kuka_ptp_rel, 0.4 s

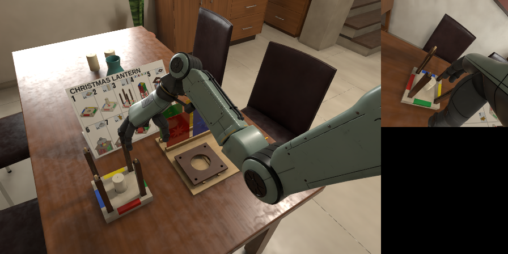R joints -54 20 88 36 -93 -66, 293 501 246, 0 1 -100, -59 81 1, 93, tips 19 2 149, 30 114 150, 8 115 150, -13 48 80. Torso joints 823. Base. Camera -152 191 809, 68 26 -69, 37 -93 1

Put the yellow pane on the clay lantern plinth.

PTP_REL {A1 8.50, A2 2.20, A3 -4.06, A4 -4.74, A5 9.35, A6 11.45}
GRIP(60.9)
SET_thumb({thumb_x 0.5, thumb_y 13.8, thumb_z 0.1})
SET_index({index_x 0.0, index_y -14.6, index_z -0.1})
SET_middle({middle_x 0.0, middle_y -14.6, middle_z 0.0})
